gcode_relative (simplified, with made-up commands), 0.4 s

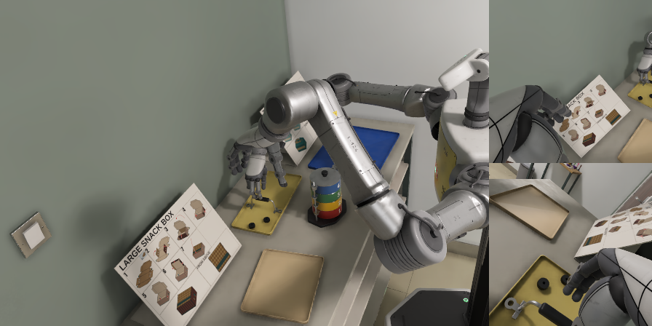R 739 -194 895, 0 0 -100, 28 96 0, 42, tips 14 21 134, 25 80 136, 7 79 135, -11 44 71. L 603 351 1392, 0 -1 -100, -87 50 0, 104, tips 9 10 133, 25 -112 135, 6 -113 135, -11 -113 131. Base. Camera 428 1164 1995, 21 -80 -56, -98 -15 -15

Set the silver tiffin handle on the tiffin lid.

T1 G91 G1 X1.3 Y-0.6 Z-26.7 A-0.1 B-0.4 C-0.5 S26.4
T1 M100 (thumb) 0.4 3.4 0.0
T1 M100 (index) 0.0 -7.2 0.0
T1 M100 (middle) 0.0 -5.6 0.0
